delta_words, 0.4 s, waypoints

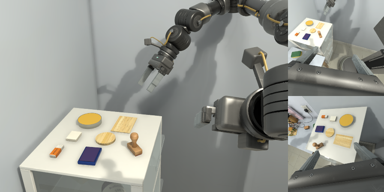R 4 391 907, -58 75 -32, -28 19 94, 110. L 158 266 420, -5 63 77, 99 14 -5, 110. Camera 550, 0 43 90, 100 1 0

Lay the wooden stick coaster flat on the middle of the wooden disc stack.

R left 45 down 30 near 2 tipaway 10 ccw 25 tipright 3 close 17 L right 0
